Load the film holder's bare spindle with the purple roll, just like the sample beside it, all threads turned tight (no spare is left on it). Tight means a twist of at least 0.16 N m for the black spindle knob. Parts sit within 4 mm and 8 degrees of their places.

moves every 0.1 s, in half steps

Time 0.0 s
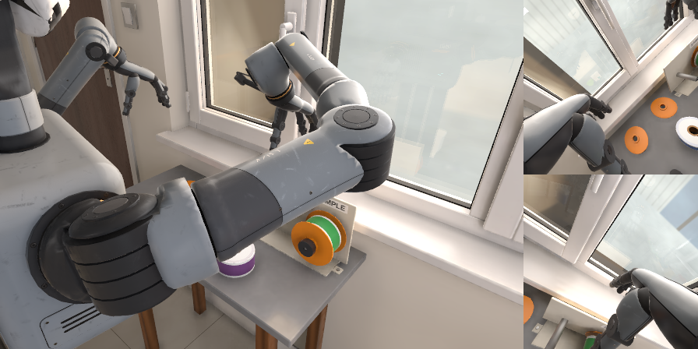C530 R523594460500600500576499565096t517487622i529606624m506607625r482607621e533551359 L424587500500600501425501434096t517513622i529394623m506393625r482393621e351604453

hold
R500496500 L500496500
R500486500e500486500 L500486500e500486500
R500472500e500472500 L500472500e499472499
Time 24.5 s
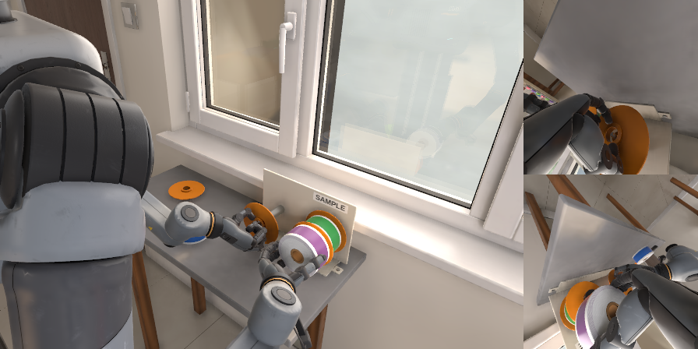C530 R526641406564500576433549556096t517488622i528598625m506601624r483595622e468599286 L504651452565501576442435550020t517479608i526430609m506456567r487458560e388590452

hold
hold
L500500500
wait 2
L501498501
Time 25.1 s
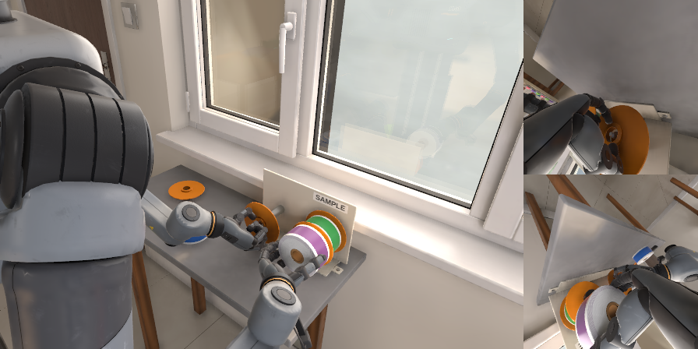C530 R525641406564500576433549556096t517488622i528598625m506601624r483595622e468599286 L505651453565501576442436550020t517479608i526430609m506456567r487458560e389590452

L503498503
L504498504
L504500504
L503500506
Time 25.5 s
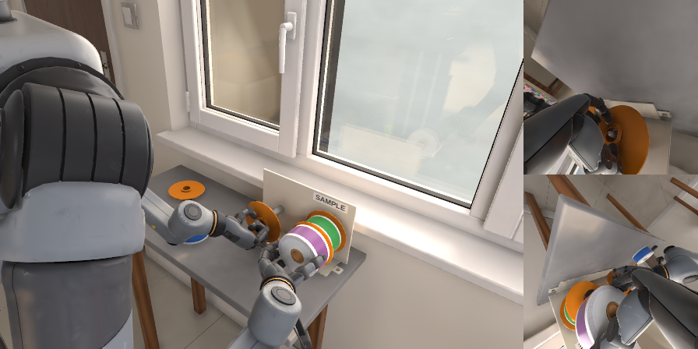C530 R525641406564500576433549556096t517488622i528598625m506601624r483595622e468599286 L506651454565501576442436550020t517479608i526430609m506456567r487458560e389590452

L503500506
L503500506
L504498504
L506498506
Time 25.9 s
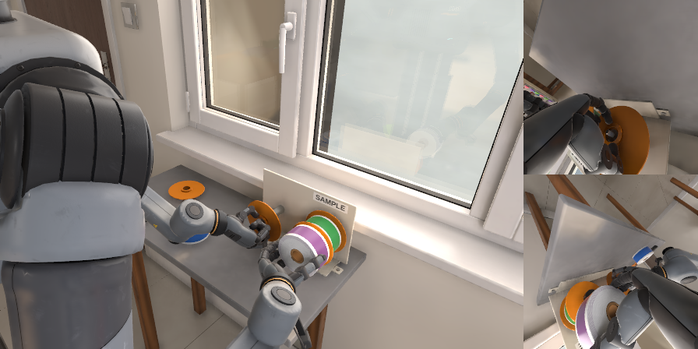C530 R525641406564500576433549556096t517488622i528598625m506601624r483595622e468599286 L507651455565501576442436550020t517479608i526430609m506456567r487458560e390590452

L507500507
L507500510
L507498510
L506500508
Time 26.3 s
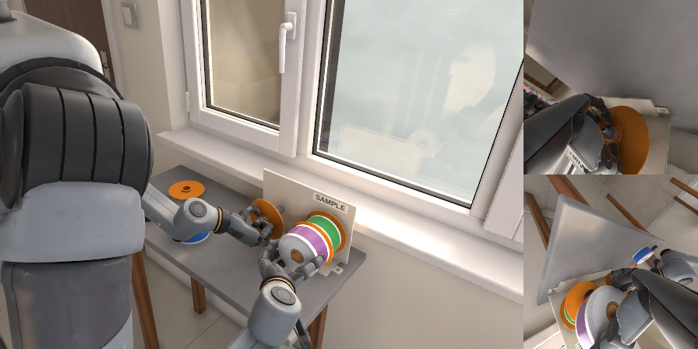C530 R525641406564500576433549556096t517488622i528598625m506601624r483595622e468599286 L509651457565501576442436550020t517479608i526430609m506456567r487458560e391590453

L506500508
L504500507
L504500504
L503500503501500499500
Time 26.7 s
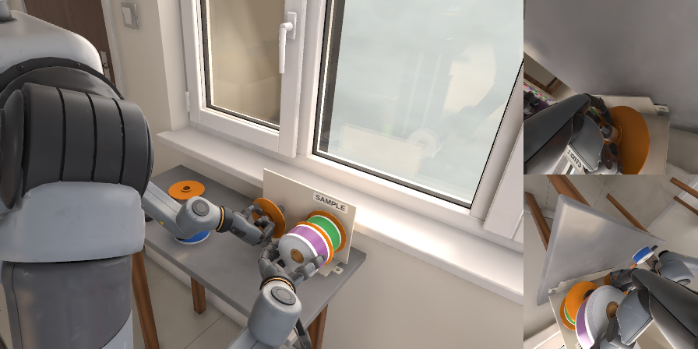C530 R525641406564500576433549556096t517488622i528598625m506601624r483595622e468599286 L510651458565501576442436550020t517479608i526430609m506456567r487458560e392590453

L501500504
hold
hold
hold
Lt500499499i500502499
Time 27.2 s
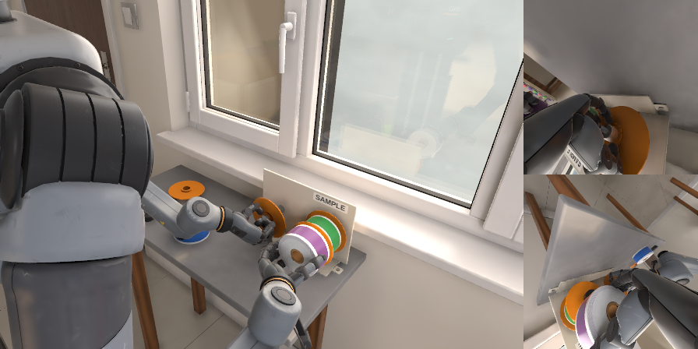C530 R525641406564500576433549556096t517488622i528598625m506601624r483595622e468599286 L510651459565500576442436550019t517479608i526430609m506456567r487458560e392590453

L499500499t501500500i500501500
L497500497t500501500i500499500
L496500496t500502500i500498500
L493498493t500503500i500497500
